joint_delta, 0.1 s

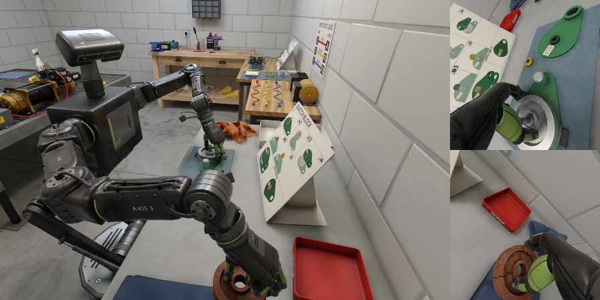R joints 97 50 -79 46 81 -75 -5, 620 -488 119, -14 -7 -99, 99 0 -14, 62, tips 15 7 125, 24 83 125, 6 84 125, -10 42 56, -22 42 51. L joints 110 46 -109 122 76 -58 40, 428 115 40, -5 16 -99, -76 64 14, 62, tips 15 -5 125, 23 -83 125, 6 -82 125, -10 -43 56, -22 -42 51. Torso joints 271. Base. Camera 608 -770 575, -12 86 -50, 99 15 2

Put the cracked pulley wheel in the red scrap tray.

R504497500497499495499485t505557481i497468493m500471492r500500501l501499501 L500497500497503498499485t503468494i498518498m500514497r500500500l500500500 B500500500
